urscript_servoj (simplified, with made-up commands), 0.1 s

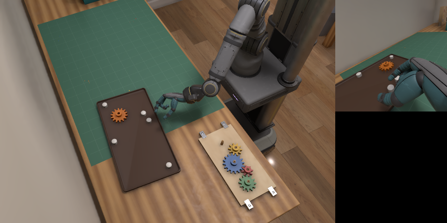R joints -27 17 0 124 76 -43 23, 541 108 85, 76 29 -59, 36 -93 0, 21, tips 13 16 105, 13 62 105, 6 37 62. Torso joints 446. Base. Camera 784 670 1010, -24 -50 -83, -89 45 -1
servoj([-0.4633, 0.2991, 0.0037, 2.1686, 1.3305, -0.7494, 0.4063])
rq_move(190)
set_thumb([0.013, 0.016, 0.105])
set_index([0.013, 0.062, 0.105])
set_middle([0.006, 0.037, 0.062])
set_torso([0.446])
set_base([0.000, 0.000, 0.0000])

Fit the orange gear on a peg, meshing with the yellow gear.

servoj([-0.3686, 0.3960, -0.0654, 2.0296, 1.3371, -0.6858, 0.3629])
rq_move(189)
set_index([0.012, 0.062, 0.105])
set_base([0.000, 0.000, 0.0001])
